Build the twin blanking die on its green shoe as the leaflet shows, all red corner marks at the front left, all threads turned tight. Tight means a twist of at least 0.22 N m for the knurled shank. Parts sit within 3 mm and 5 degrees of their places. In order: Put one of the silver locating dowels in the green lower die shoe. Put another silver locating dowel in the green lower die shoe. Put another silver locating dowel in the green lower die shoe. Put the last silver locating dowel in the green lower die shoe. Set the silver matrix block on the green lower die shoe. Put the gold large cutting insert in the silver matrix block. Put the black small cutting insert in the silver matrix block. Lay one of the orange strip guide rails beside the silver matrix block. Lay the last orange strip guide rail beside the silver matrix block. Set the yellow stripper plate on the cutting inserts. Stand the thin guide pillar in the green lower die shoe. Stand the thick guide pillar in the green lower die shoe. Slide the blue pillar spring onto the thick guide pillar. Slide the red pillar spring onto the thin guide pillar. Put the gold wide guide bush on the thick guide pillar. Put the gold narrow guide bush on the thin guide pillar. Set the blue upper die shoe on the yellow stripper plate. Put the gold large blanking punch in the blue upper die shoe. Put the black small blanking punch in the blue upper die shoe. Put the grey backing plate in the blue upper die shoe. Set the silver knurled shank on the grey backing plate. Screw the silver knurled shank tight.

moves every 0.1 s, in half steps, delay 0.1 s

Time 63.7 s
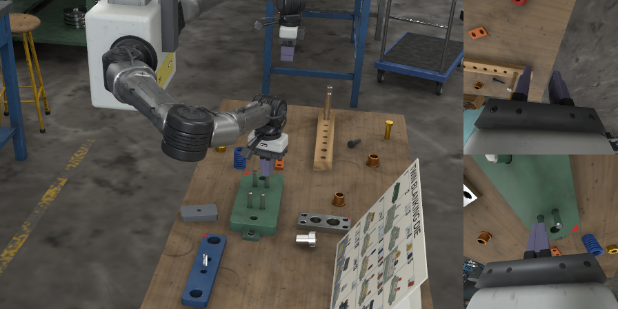C529 R532733643503600500409503541000e482672579 L553702772500600500516500599033e518662847

R499494502
R501484498500502503540
R518472484500512500540
R533468468500526500540
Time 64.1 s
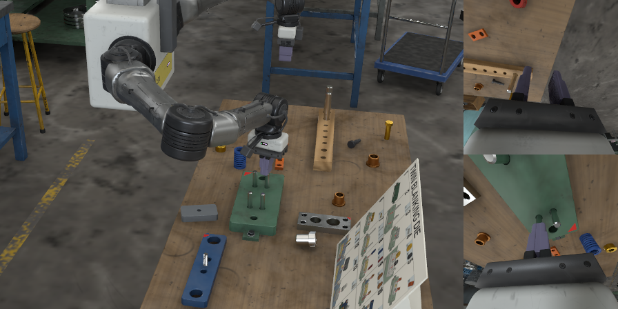C529 R531732643500600500409500541000e483671579 L551702773500600500516500599033e518662847

R545478454500546500540
R554494446500562500540
R559508442500570500540e506502502
R559514442500570500540e512502504
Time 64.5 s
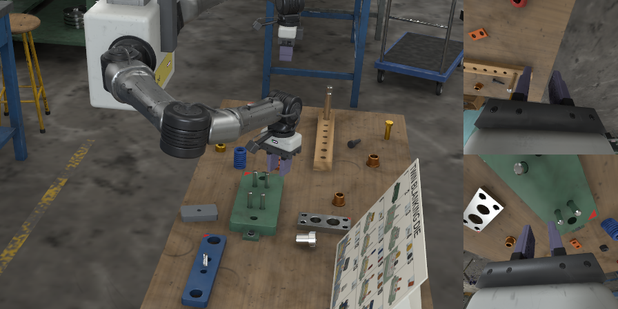C529 R540728634500600500426500567031e482670579 L552702773500600500516500599033e518662847

R559520442500570500532e515506507
R559522442500570500500e517508508
R556524443500570500500
R558526444498570499500
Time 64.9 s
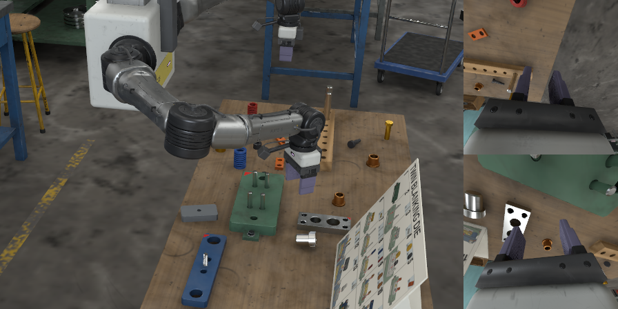C529 R553731622500600500468499595067e484671580 L552702773500600500516500599033e518662847

R553532447498562499500
R546532455500550500500
R533528468500530500500
R521524481
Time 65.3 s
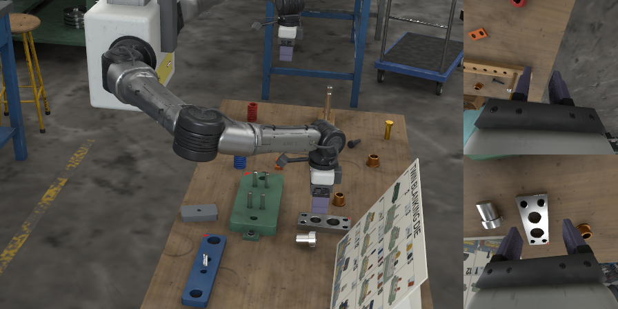C529 R564737611500600500512500599072e489674583 L552702773500600500516500599033e518662847

R509514492498502499500
hold
R500500500
hold
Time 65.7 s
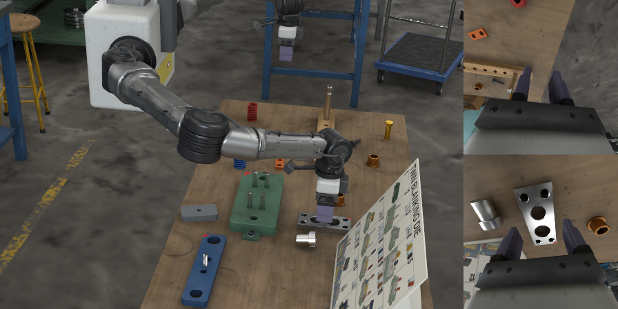C529 R567741609500600500518500598072e491676585 L552702773500600500516500599033e518662847

R500498500500500500460
R500488500500500500460
R494476501500500500460
R475468506e477476484
R451464510500500500460
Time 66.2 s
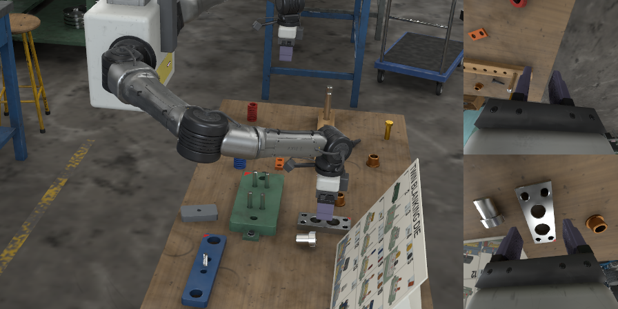C529 R566738609500600500518500598069e490675584 L552702773500600500516500599033e518662847

R428468514500500500460
R411474518500500500460
R404480521502500501460
R403484519
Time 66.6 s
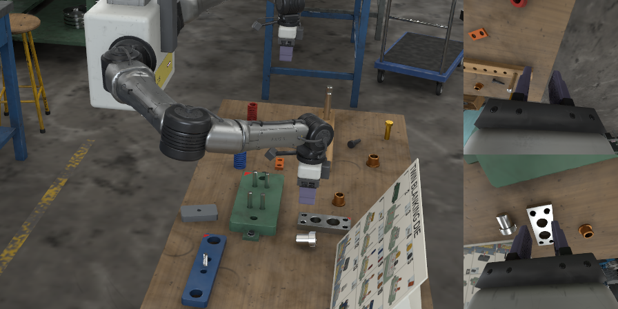C529 R553731612500600500518500598033e480671578 L552702773500600500516500599033e518662847

R403488519
R404492521
R413498520500500500500e437498480
R423504516e446498485
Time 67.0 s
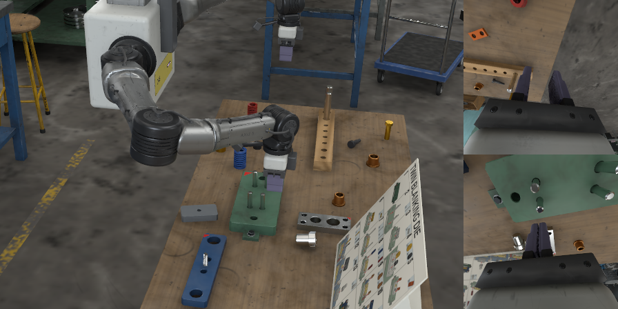C529 R533728616500600500518500598000e465671572 L552702773500600500516500599033e518662847

R447508512e462500490
R469512506
R488516503
R496518502
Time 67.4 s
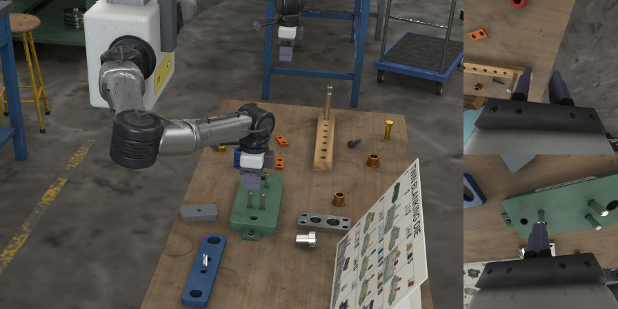C529 R521730618501600500518500598000e456671569 L551702773500600500516500599033e518662847

R497518500
R497518500
R496518502
R495520503
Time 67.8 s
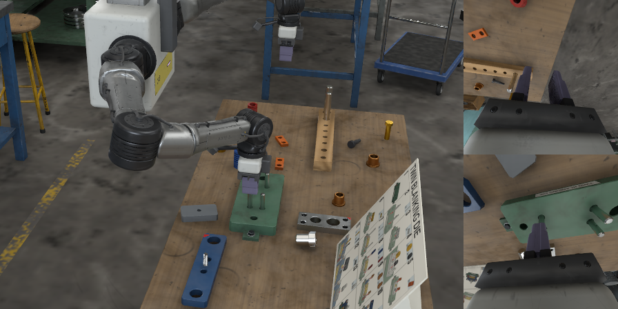C529 R520733618501600500518500598000e456672569 L552702773500600500516500599033e518662847

R492528504
R491534505
hold
R488534506
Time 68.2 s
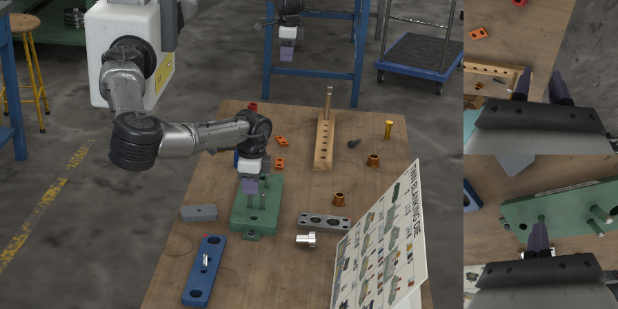C529 R520733618502600500518500598000e456672569 L552702772500600500516500599033e518662847

hold
hold
R491536505
R492536504
hold
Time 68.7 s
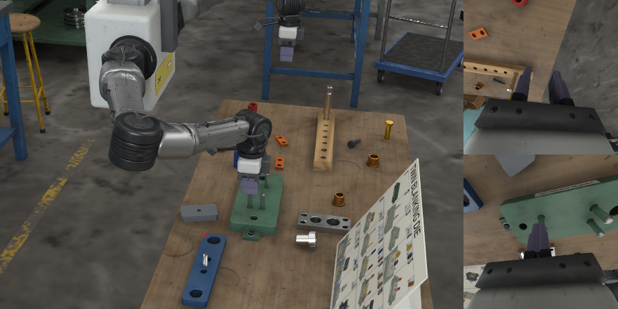C529 R520733618502600500518500598000e456672569 L552702772500600500516500599033e518662847

R492538504
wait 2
R493524502
R496512502
R499498502
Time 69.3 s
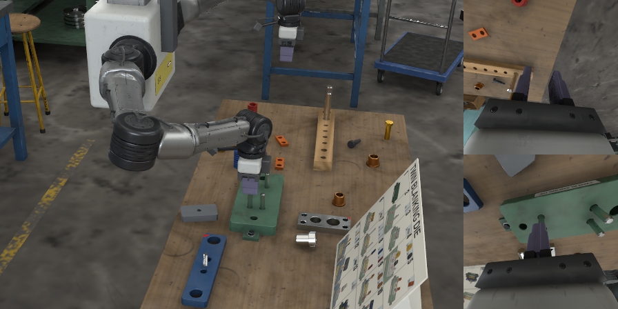C529 R520733618501600500518499598000e456672569 L552702772500600500516500599033e518662847

R501486506
R506478525
R509478546
R513486567e557490512
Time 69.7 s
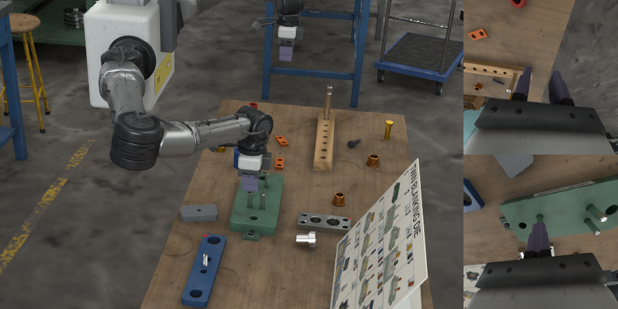C529 R520731620500600500518500598000e457672570 L551702773500600500516500599033e518662847

R513492580e569492519
R513500580e572496525
R511506573e567500525
R509510553
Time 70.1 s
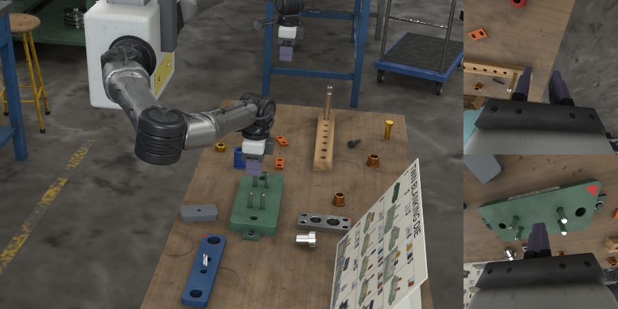C529 R523729636500600500518500598000e471670574 L552702773500600500516500599033e518662847

R505512535
R502514517
R501514506
R499514502
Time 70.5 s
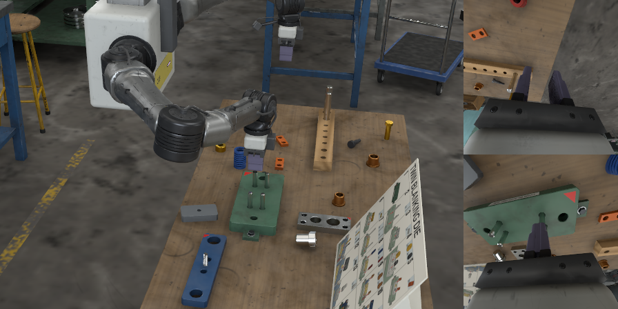C529 R524731644500600500518500598000e479671577 L552702773500600500516500599033e518662847

R497516500
R494518501
R494522501
R492530501
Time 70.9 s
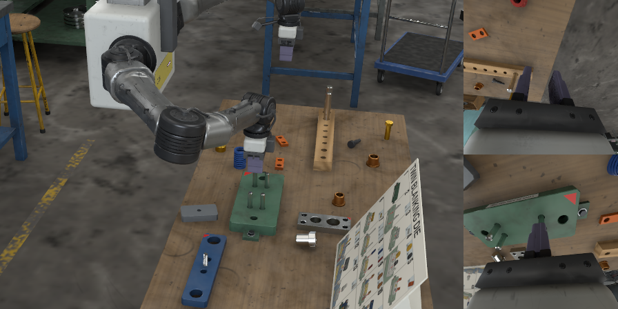C529 R524733644501600500518500598000e479672577 L552702773500600500516500599033e518662847

R489536501
R492534501
R492536501
hold
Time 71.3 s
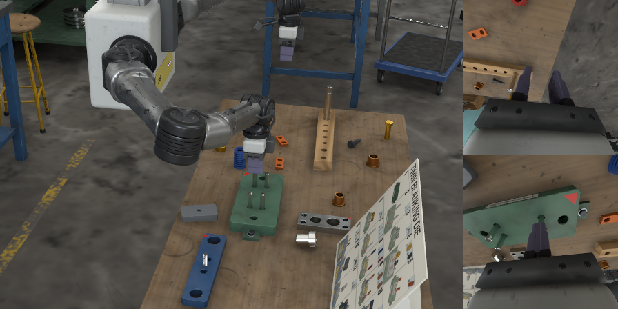C529 R524733644502600500518499598000e478673577 L552702772500600500516500599033e518662847

hold
R494520501
R496504499
R498494499
R501486496500500500540
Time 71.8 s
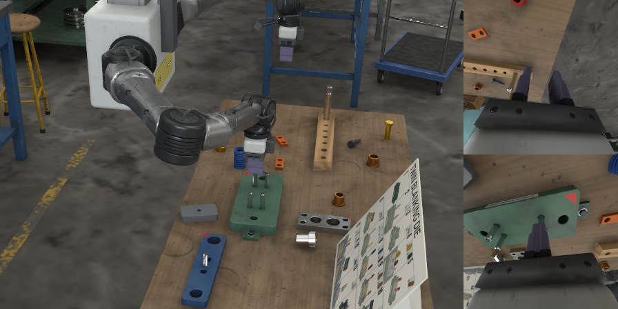C529 R524733644501600500518499598000e479673577 L552702773500600500516500599033e518662847

R519478482500500500540
R539478467500500500540
R560484451500500500540e501488498
R570492441500500500540e505490504
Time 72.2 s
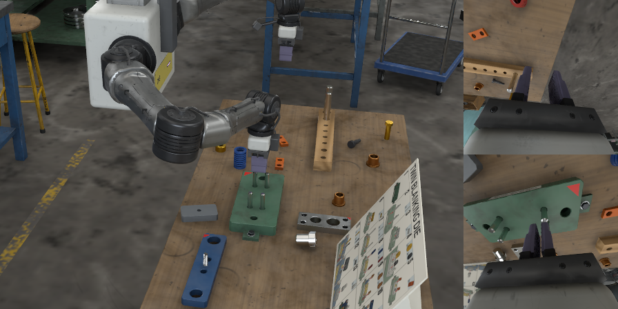C529 R528730641500600500518500598011e478671577 L552702773500600500516500599033e518662847

R577500436500500500540e511494506
R577508436500500500540e517500508
R577512436498498499534
R577516436
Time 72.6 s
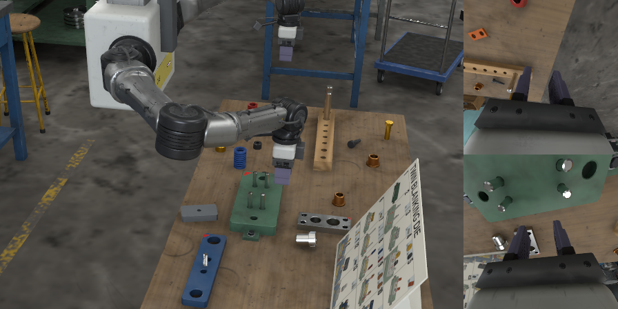C529 R543729628500600501518499598047e480670578 L552702773500600500516500599033e518662847

R576522438500500500500
R573526441
R564532449
R551536459
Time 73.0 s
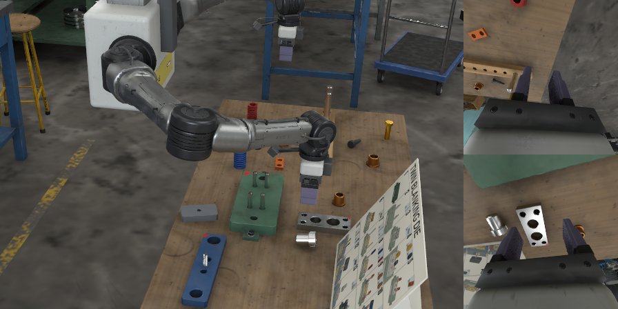C529 R559733615500600501517499598072e486672581 L552702773500600500516500599033e518662847

R530534475
R514528488e509506508
R505516497
R501506498
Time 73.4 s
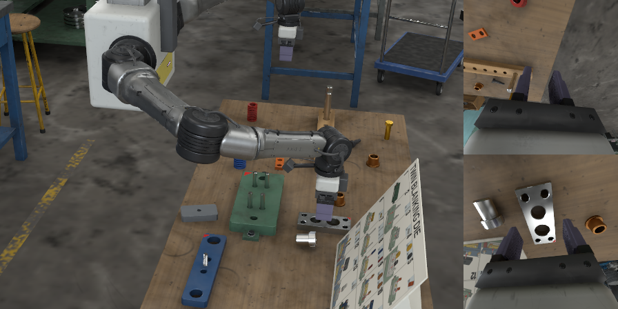C529 R566740609500600501517499598072e490675584 L552702773500600500516500599033e518662847

R500502500
hold
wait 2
R502514501
R502530501
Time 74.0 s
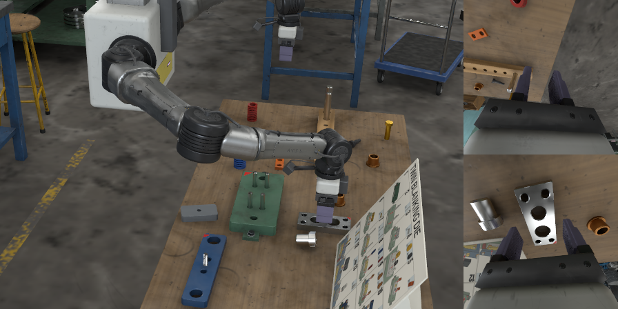C529 R567741609500600500517500598072e491675584 L552702773500600500516500599033e518662847

R502540501
R500540500498500499500
R500532500
R500520500500500500460
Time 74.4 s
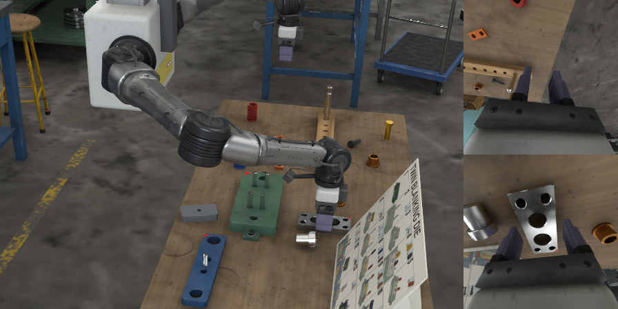C529 R567748609500600500517500598072e492679585 L552702773500600500516500599033e518662847

R501508498500500500460
R501502498500500500460
hold
R500500500500500500460
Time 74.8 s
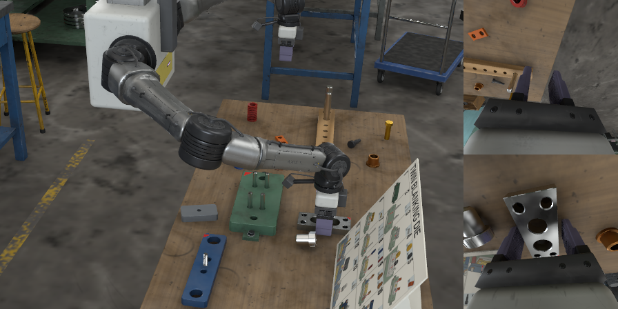C529 R567750609500600500517500598064e492680586 L552702773500600500516500599033e518662847

R499500502500500500460
R499498502500500500490
R500490500500500500490
R497474500500498500490
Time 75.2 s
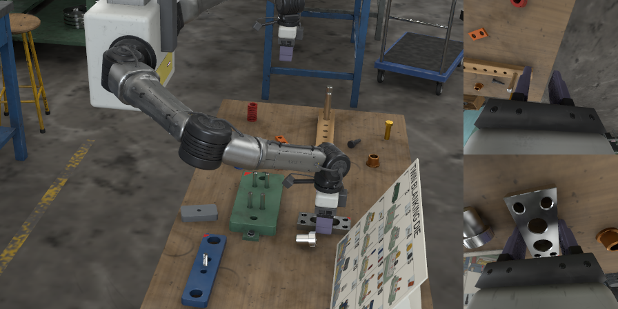C529 R567750609500600500517500598056e492680586 L552702773500600500516500599033e518662847

R492448504500484500500
R485428509500468500500e480462484
R472424516500452500500e477460481
R460432522500438500500e471468479
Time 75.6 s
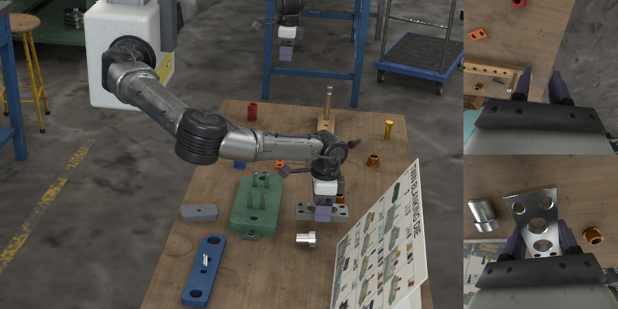C529 R564740610500600500502500600056e490676584 L552702773500600500516500599033e518662847

R450446527500430500500e465476477
R445454530500430500500e463482478
R442460531500430500500e462484480
R441464532500430500500e465486482
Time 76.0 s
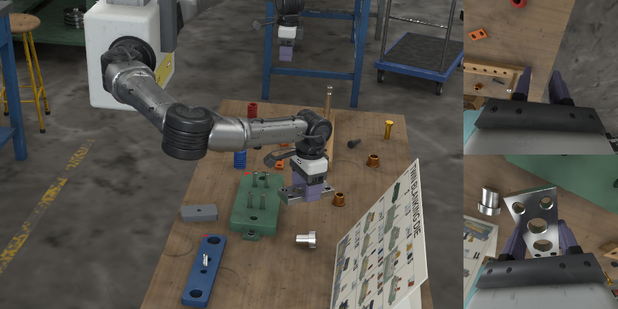C529 R553730616500600500454500589056e483671579 L551702773500600500516500599033e518662847

R440470534500430500500e468490485
R436474536500428500500e466492485
R436480536500430500500e470496486
R436488536500432500500e472496490
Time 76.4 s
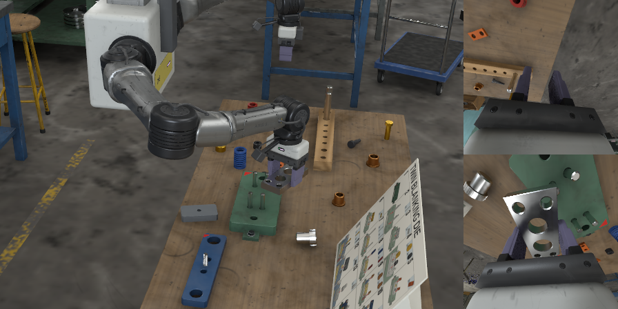C529 R540725623500600500416500555056e475669576 L552702773500600500516500599033e518662847

R438498535500440500500
R442512531500452500500
R460514522500470500500
R481518511
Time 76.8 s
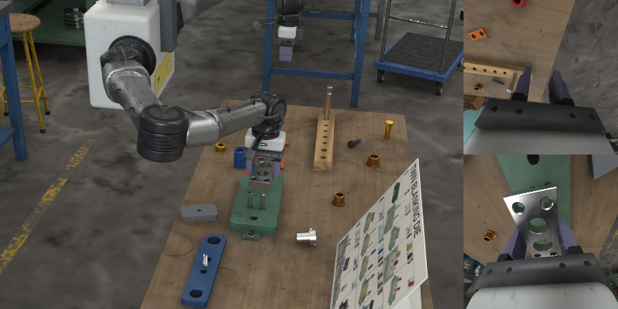C529 R527726630501600500402501518056e470669573 L551702773500600500516500599033e518662847

R496510502
R500500500500500500500
hold
hold
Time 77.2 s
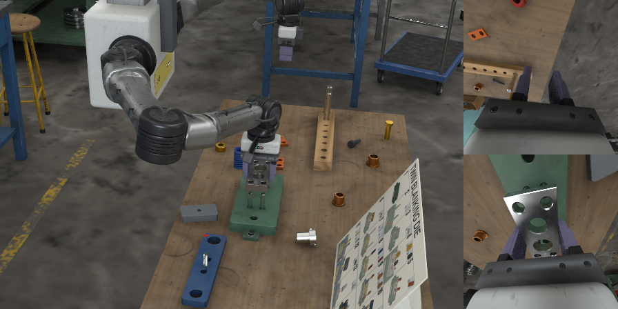C529 R526729631501600500401501516056e469670573 L552702773500600500516500599033e518662847

R504508498
R504520498499500502500
R501520498
R501514498
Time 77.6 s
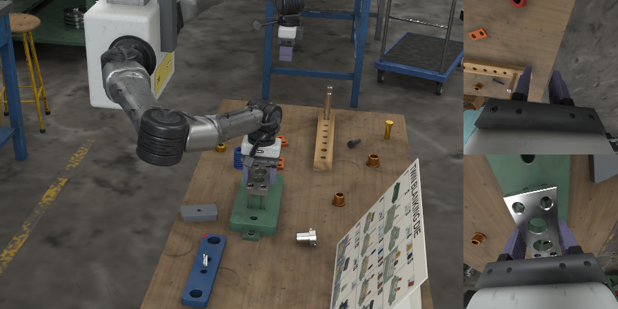C529 R526732631500600500401500516056e470671573 L552702773500600500516500599033e518662847

R501516498
R503528497
R503536497
R503532497
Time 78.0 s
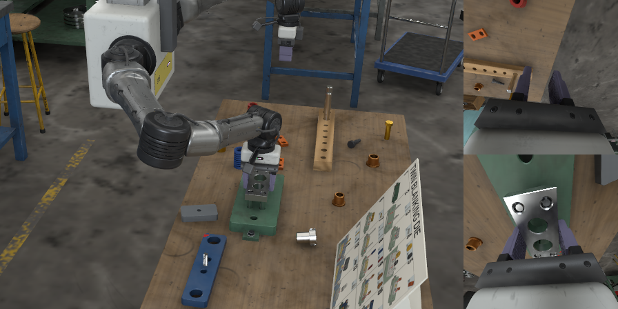C529 R526737631500600500401500516056e471673574 L551702773500600500516500599033e518662847

R500528497
R501520498
R501508498
hold
